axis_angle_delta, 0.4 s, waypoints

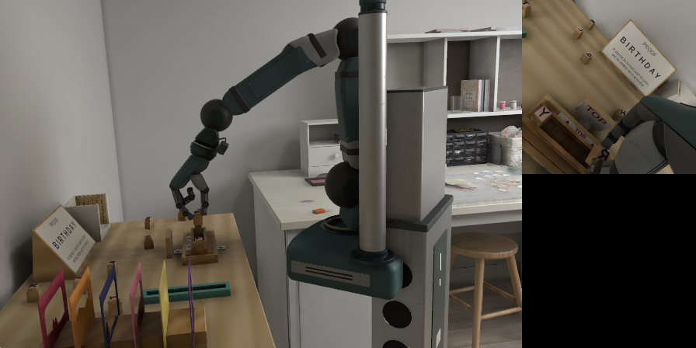R 356 229 906, -15 -17 -97, 75 62 -22, 8, tips 15 30 124, 16 61 125, 7 45 64. Base. Camera -363 1054 1204, 53 -83 -19, -85 -53 -4

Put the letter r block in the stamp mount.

position: 0.0 0.0 -0.5; rotation: 0.94 -0.33 -0.12 0.2; gripper: 0.0; thumb: 0.0 0.4 -0.1; index: 0.1 -0.6 -0.1; middle: 0.0 0.0 0.0
base: 0.0 0.0 0.0
